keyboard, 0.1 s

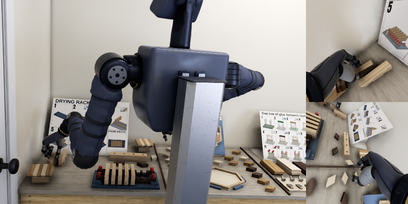R 133 499 1361, 0 100 0, -91 0 40, 15, tips 15 26 124, 15 68 126, 6 43 74, -10 40 66, -21 39 59. L -430 583 1234, 0 100 0, 100 0 -1, 15, tips 15 -28 125, 24 -58 126, 7 -58 126, -10 -40 66, -21 -39 59. Base. Camera 1491, 2 22 98, 100 -9 0

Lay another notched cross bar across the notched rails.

R> x1 L> x15 thumb 0 -6 -2 index 0 2 -1 middle 0 2 -1 ring 0 0 -2 little 0 0 -2
